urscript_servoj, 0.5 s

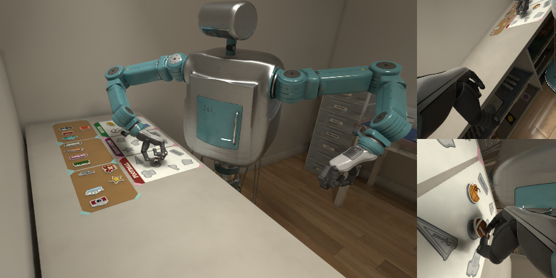R joints 58 71 -81 125 111 -48 -125, 318 -166 18, 35 47 -81, -80 60 0, 3, tips 18 33 107, 18 57 108, 7 44 67. L joints 79 125 -87 124 125 -48 -59, 273 459 132, 0 0 -100, -77 64 0, 28, tips 16 -17 107, 16 -76 107, 6 -44 75. Torso joints 260. Base. Camera 983 429 535, -80 -44 -41, -51 86 7
servoj([1.0200, 1.2404, -1.4141, 2.1787, 1.9442, -0.8370, -2.1790]) # right
rq_move(247) # right
set_thumb([0.018, 0.033, 0.107]) # right
set_index([0.018, 0.057, 0.108]) # right
set_middle([0.007, 0.044, 0.067]) # right
servoj([1.3777, 2.1876, -1.5164, 2.1638, 2.1838, -0.8300, -1.0239]) # left
rq_move(180) # left
set_thumb([0.016, -0.017, 0.107]) # left
set_index([0.016, -0.076, 0.107]) # left
set_middle([0.006, -0.044, 0.075]) # left
set_torso([0.260])
set_base([0.000, 0.000, 0.0000])

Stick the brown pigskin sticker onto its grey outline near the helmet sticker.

servoj([1.1054, 1.1152, -1.4403, 2.0659, 2.0117, -1.0786, -2.3583]) # right
rq_move(255) # right
set_thumb([0.018, 0.035, 0.105]) # right
set_index([0.020, 0.053, 0.107]) # right
set_thumb([0.017, -0.017, 0.106]) # left
set_index([0.016, -0.077, 0.107]) # left
set_base([0.000, 0.000, 0.0001])
